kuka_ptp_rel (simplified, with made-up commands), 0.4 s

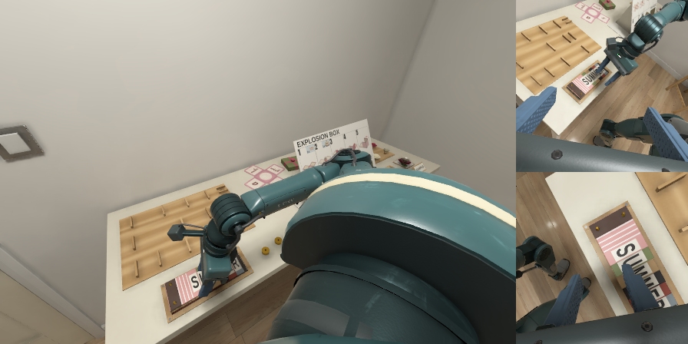R joints 41 68 -63 139 -121 68 14, 326 -179 102, 23 30 -93, 80 -60 0, 50. L joints 48 35 -25 130 -85 87 0, 344 49 337, 3 -79 -61, -98 -15 14, 110. Torso joints 449. Base. Camera 82 -70 570, 50 -65 -57, -79 -61 0

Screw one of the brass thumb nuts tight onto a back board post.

R: PTP_REL {A1 -0.03, A2 0.08, A3 0.00, A4 0.17, A5 -0.09, A6 0.00, A7 0.10}
L: PTP_REL {A1 0.01, A2 0.04, A3 0.05, A4 0.18, A5 0.02, A6 0.00, A7 0.13}
SET_base({forward -4.1, left 6.2, turn_left -2.03})
